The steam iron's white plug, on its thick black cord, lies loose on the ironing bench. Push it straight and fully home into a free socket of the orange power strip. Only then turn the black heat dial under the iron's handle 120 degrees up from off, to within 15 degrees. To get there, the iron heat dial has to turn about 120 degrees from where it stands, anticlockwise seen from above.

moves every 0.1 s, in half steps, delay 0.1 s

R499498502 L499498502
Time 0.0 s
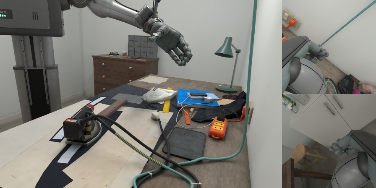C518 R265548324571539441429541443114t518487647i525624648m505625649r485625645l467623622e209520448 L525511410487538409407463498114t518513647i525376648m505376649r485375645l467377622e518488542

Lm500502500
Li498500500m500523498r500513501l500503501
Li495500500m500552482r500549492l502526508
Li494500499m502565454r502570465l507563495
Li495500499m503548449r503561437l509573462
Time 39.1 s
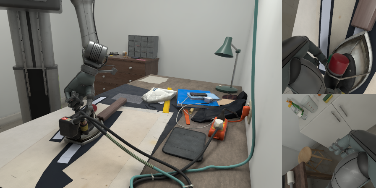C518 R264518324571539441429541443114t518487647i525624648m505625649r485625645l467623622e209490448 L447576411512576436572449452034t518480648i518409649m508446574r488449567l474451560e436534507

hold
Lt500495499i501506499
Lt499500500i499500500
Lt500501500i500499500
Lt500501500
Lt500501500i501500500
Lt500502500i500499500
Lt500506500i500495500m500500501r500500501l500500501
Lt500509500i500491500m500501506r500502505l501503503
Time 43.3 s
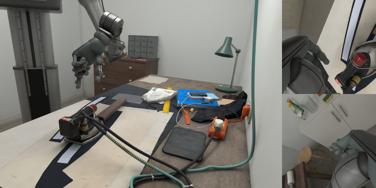C518 R264518324571539441429541443114t518487647i525624648m505625649r485625645l467623622e209490448 L452545418506573432587463468050t518491648i518398649m507448588r488452578l474453571e463526518

done
